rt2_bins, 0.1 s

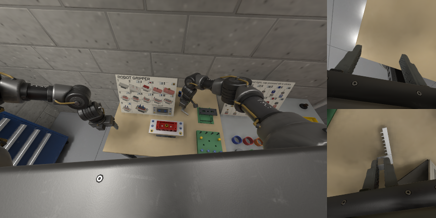R 566 -196 37, 0 0 -100, -73 68 0, 11. L 385 308 151, 0 0 -100, 0 -100 0, 76. Base. Camera 118 -4 794, 51 -3 -86, -6 -100 0

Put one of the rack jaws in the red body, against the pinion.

0 126 131 140 128 128 130 255 128 128 128 128 128 128 79 128 128 128
